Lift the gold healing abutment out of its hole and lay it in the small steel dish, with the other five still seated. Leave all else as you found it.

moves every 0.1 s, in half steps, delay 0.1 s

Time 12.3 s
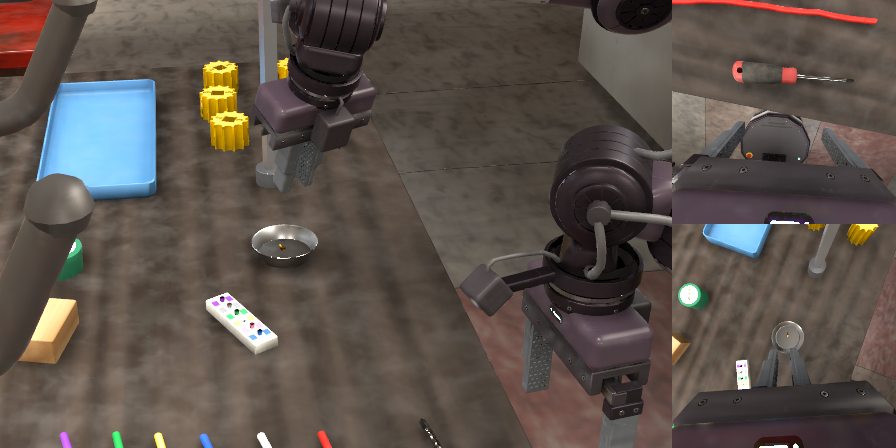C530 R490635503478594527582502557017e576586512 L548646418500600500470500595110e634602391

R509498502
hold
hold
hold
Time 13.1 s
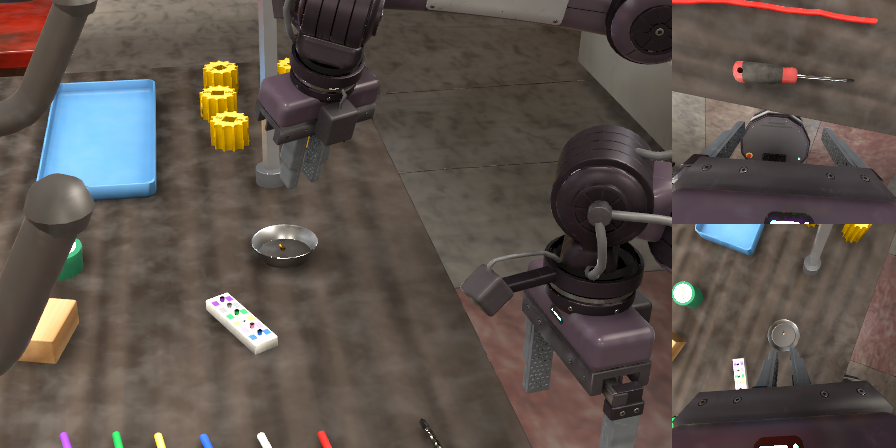C530 R492635504481594527582500557017e578589507 L548646417500600500470500595110e634602391

hold
hold
hold
hold
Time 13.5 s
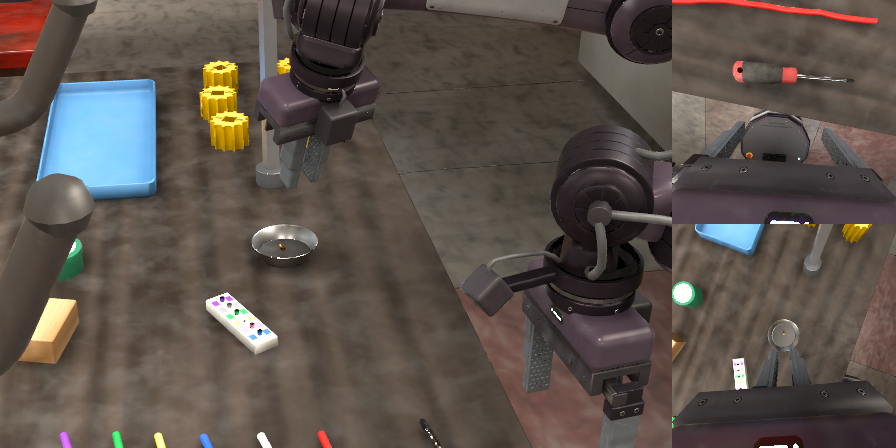C530 R492635504481594527582500557017e578589507 L548646417500600500470500595110e634602391

done
